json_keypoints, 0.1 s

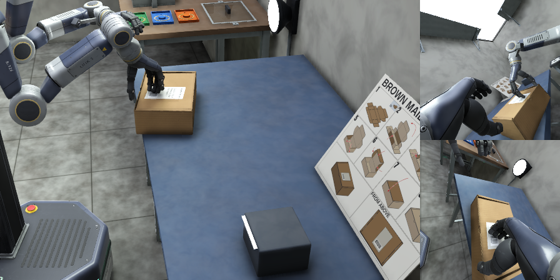R 447 -47 917, -7 -10 -99, 57 81 -12, 67, tips 15 5 125, 21 88 125, 4 88 125, -12 89 122, -27 89 109. L 386 180 983, 56 -60 -57, -39 42 -82, 70, tips 15 -4 125, 21 -89 126, 4 -89 125, -12 -89 122, -27 -91 109. Base. Camera 663 -1387 1638, -1 83 -55, 100 1 0
{"right": {"points": [455.3, -35.2, 1036.6, 422.3, -82.5, 922.7, 472.2, -11.8, 912.2], "thumb": [15.1, 5.4, 124.7], "index": [20.7, 87.6, 125.1], "middle": [3.9, 87.5, 124.6], "ring": [-12.5, 88.8, 121.7], "little": [-27.3, 89.4, 109.1]}, "left": {"points": [318.9, 252.4, 1051.9, 367.9, 199.3, 945.9, 403.2, 161.2, 1019.9], "thumb": [15.0, -3.7, 124.6], "index": [20.8, -88.9, 125.5], "middle": [4.3, -89.2, 125.0], "ring": [-12.1, -89.2, 122.0], "little": [-27.4, -90.6, 108.7]}, "base": [0.0, 0.0, 0.000]}

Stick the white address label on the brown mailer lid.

{"right": {"points": [456.2, -43.9, 1061.8, 422.2, -91.5, 948.0, 473.4, -20.1, 937.3], "thumb": [15.2, 5.4, 124.7], "index": [20.8, 88.3, 125.2], "middle": [4.2, 89.1, 125.0], "ring": [-12.5, 88.4, 121.7], "little": [-27.3, 90.2, 108.5]}, "left": {"points": [320.6, 252.8, 1051.2, 369.3, 199.9, 944.9, 404.9, 161.5, 1019.3], "thumb": [15.0, -3.8, 124.6], "index": [20.8, -89.1, 125.5], "middle": [4.3, -89.4, 125.1], "ring": [-12.1, -88.6, 121.6], "little": [-27.1, -91.6, 108.4]}, "base": [0.1, -0.1, 0.000]}
